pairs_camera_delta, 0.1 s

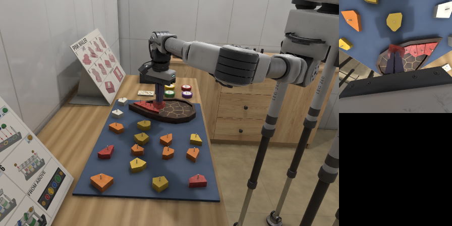R -39 -57 995, -4 88 48, -85 -28 45, 2. Base. Camera 531, 5 -88 -47

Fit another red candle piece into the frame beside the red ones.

position x=-9 y=-14 z=+25 rotation rx=-1.2 ry=+20.9 rz=+11.7 grip=-2
